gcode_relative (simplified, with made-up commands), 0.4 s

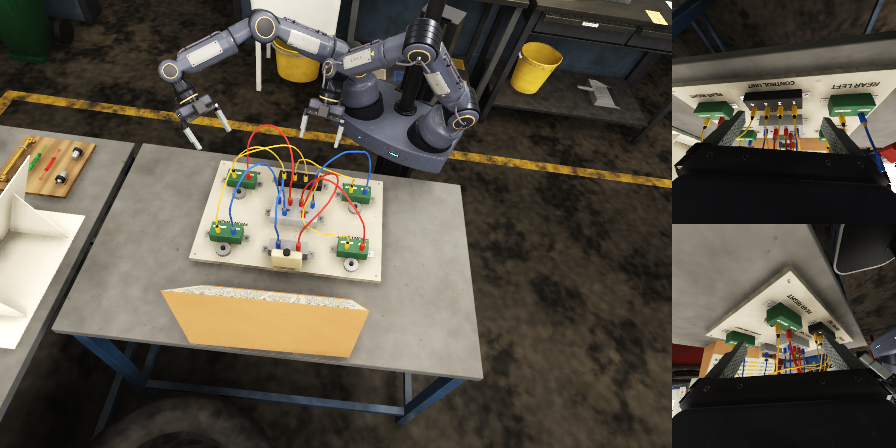R 548 -442 131, 13 70 -71, -98 18 0, 110. L 349 -160 130, 55 13 -83, -23 97 0, 110. Base. Camera 1251 318 1108, -53 -21 -82, -50 86 10

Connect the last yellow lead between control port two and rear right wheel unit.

M2
